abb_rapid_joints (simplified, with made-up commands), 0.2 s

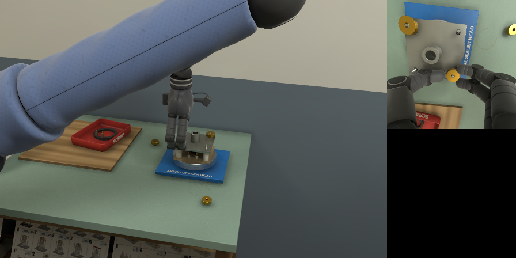R joints 23 121 -30 126 -69 20 -46, 409 -664 86, 1 0 -100, -95 32 -1, 20, tips 0 -23 158, 15 19 160, -15 20 160. Torso joints 494. Base. Camera -599 -509 620, 89 -17 -43, -17 -98 4
MoveAbsJ [22.8,121.1,-29.9,126.0,-69.1,20.1,-45.7], v10, fine, tool0;
g_MoveTo 20.4;
Set_thumb [0.0,-23.5,158.2];
Set_index [15.2,19.1,160.2];
Set_middle [-15.2,19.8,160.3];
Set_torso [494.1];
Set_base [0.0,0.0,0.0];

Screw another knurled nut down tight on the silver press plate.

MoveAbsJ [21.1,122.3,-29.6,126.3,-67.3,20.3,-68.2], v40, fine, tool0;
g_MoveTo 28.1;
Set_thumb [0.0,-25.7,157.8];
Set_index [15.2,24.3,159.6];
Set_middle [-15.2,24.8,159.8];
